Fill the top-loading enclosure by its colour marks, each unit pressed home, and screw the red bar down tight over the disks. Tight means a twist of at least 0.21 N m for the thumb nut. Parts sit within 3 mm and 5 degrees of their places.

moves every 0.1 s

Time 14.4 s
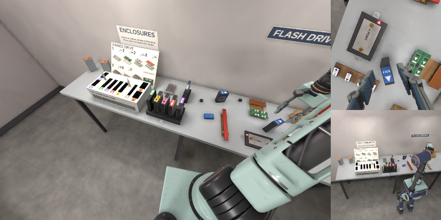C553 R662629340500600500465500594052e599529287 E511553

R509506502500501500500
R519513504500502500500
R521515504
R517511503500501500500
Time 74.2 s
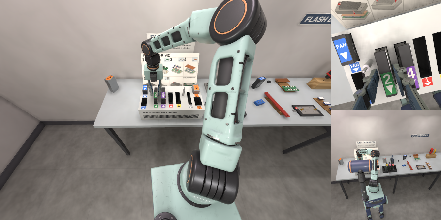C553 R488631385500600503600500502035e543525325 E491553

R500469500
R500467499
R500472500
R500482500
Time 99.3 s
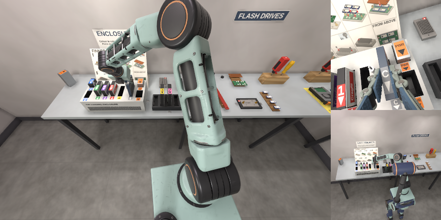C553 R445623400499581559600501500017e513525323 E491553

R500524497501500500500
R500525499
R499524499
R500519499
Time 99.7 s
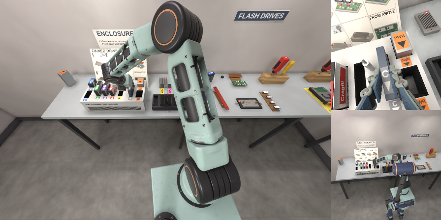C553 R445635399500580560600500500017e510529325 E491553

R500514499e498508507
R500512499
R500511500
R500514499
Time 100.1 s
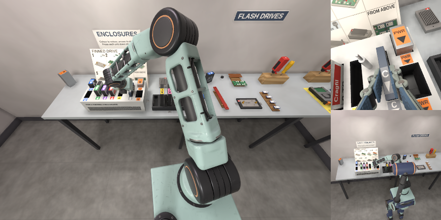C552 R444639400500579561600500500017e508531328 E491553

R500517500
R500518500
R500515499
R500508499
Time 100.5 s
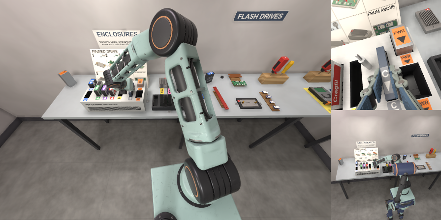C552 R444639400499579562600501500017e508531328 E491553

R500500499
R500499499
R500498499
hold
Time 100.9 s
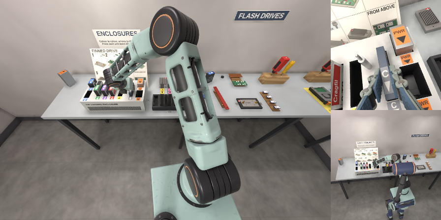C553 R445639399500579561600500500017e509530327 E491553

hold
R500499499499500500510
hold
hold
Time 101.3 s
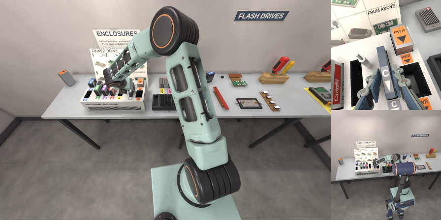C553 R445638399499580560600500500027e509530327 E491553

hold
R500494501
R500483500
R504473499
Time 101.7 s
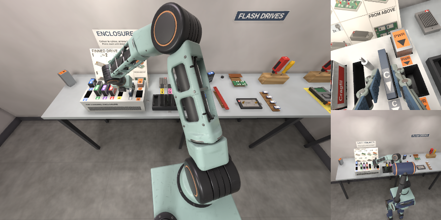C553 R445633399499580560600500500027e510529326 E491553

R511467498499500500500
R524472496499500500503
R540485493499500500500e529479482
R550495491498499500503e532479481
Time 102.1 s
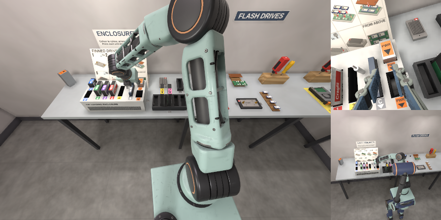C553 R458623397499581559600501501032e519520318 E491553

R553498491e529480478
R552498490498500499500
R551499490498500499500
R551499491498500499505
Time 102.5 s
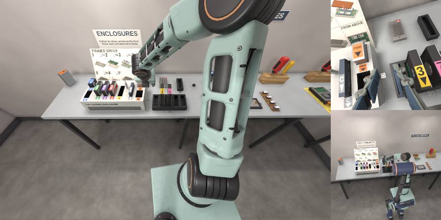C553 R481623393499582557600500502034e531511307 E491553

R549499491498500500500
R541500492498500500500
R529500494
R516500497
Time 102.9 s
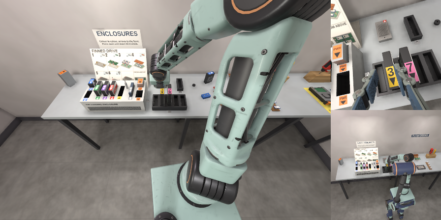C553 R497622390498583556600501502037e536506298 E491553

R506500499
hold
hold
hold
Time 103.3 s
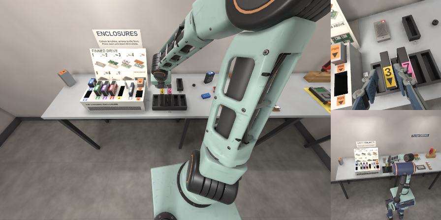C553 R497622390499583556600500502037e537506297 E491553

hold
hold
R500500501
hold
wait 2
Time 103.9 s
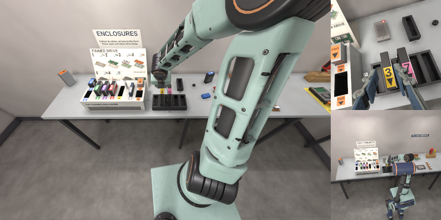C553 R497622390499583556600500502037e537506297 E491553

R501510502500501500500
R502519505
R501522506
R500520505500501500500
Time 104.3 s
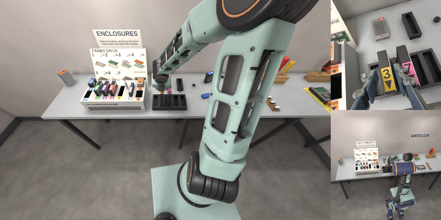C553 R498630392499583556600500501037e536509303 E491553

R500517504
R500514504
R500508502
hold
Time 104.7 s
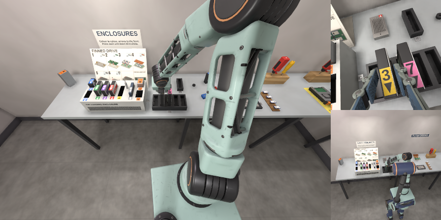C553 R498635393500583556600500500037e535512308 E491553

hold
R500500500500500500462
hold
hold
hold
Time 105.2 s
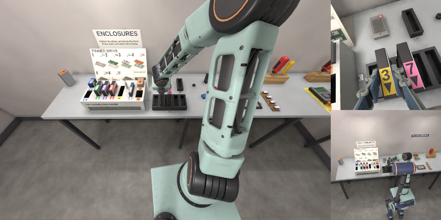C553 R498635393500583556600500500025e535512309 E491553

hold
hold
hold
hold
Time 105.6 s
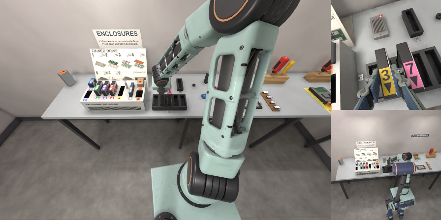C553 R498635393500583556600500500025e535512309 E491553

R500490500
R500479500
R500468500e506489480
R500461500
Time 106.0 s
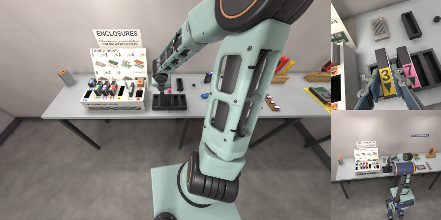C553 R498628393500584555600500500025e537509303 E491553

R499453501
R494449501
R480454502
R465463503503500500500
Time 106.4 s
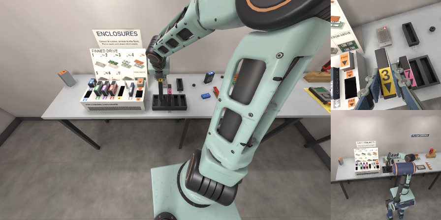C553 R494608393500584554600500500025e537505294 E491553

R453471504504499500500
R449476504
R449478504503500501500
R449479504503500501500
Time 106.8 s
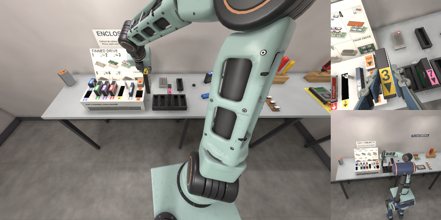C553 R473598394500582557600499500025e531507299 E491553

R450479503503500501500
R449478503503499501500
R450478504503499501500e479514521
R451479504
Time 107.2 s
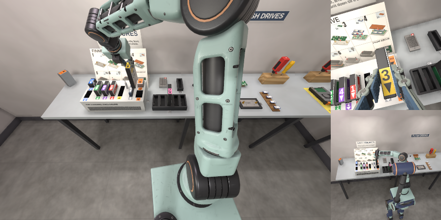C553 R451589396501580560600499500025e522512308 E491553

R449478504503500501500
R450482503
R460500502503499501500
R471521502
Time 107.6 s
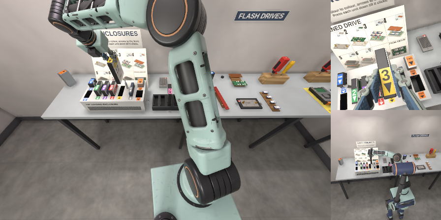C553 R430584397500579561600499500025e508520315 E491553

R485537502
R495543500
R502534499
R502522498
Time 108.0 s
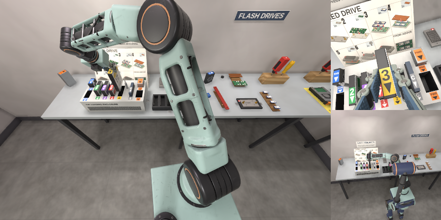C553 R426601398500578562600500501025e504525319 E491553

R501509498
hold
hold
hold
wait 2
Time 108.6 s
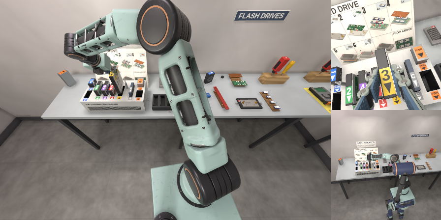C553 R426604398500579562600500501025e503526319 E491553

R501497499501500500500
hold
hold
hold
R501503499501500501500e502502503
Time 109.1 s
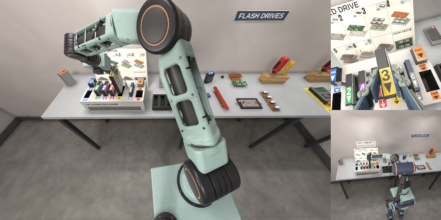C553 R426604398500578562600500501025e503525319 E491553

R501508499e501503504
R500509498
R500506496
R500506495
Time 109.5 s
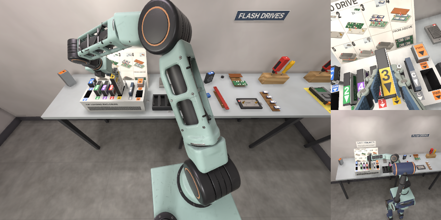C553 R426608397499578562600501501025e504526320 E491553

R500505496
R500507499499500500500
R500508503497500500500
R501511506496500500500
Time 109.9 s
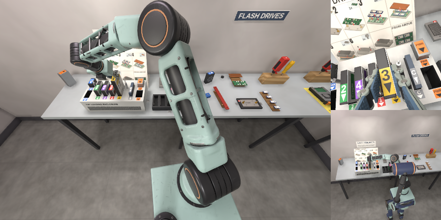C553 R426612397499580560600501501025e503528322 E491553

R500514507496500500500
R500518505497500500500
R500521503
R500523500
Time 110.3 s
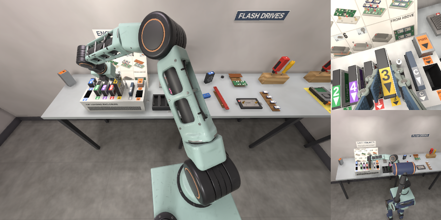C553 R426621399499583556600501501025e502533326 E491553

R500522499
R500522499500500500500
R500519499
R501514499
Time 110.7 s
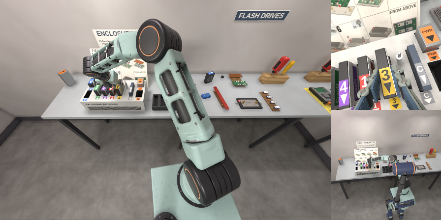C553 R426631400499583556600501500025e500536328 E491553

R501510499
R500509499
R500513499
R500517500
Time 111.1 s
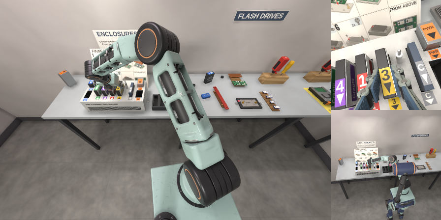C552 R425633400499582557600501500025e498538329 E491553

R501520500e500510508
R501521500e501510508
R501519500e500507505
R500509500e501503502
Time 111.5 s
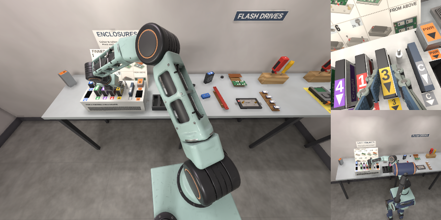C552 R425634401499581559600501501025e498538330 E491553

R500500500e503499501
R500497500e503499501
Re502500501
hold
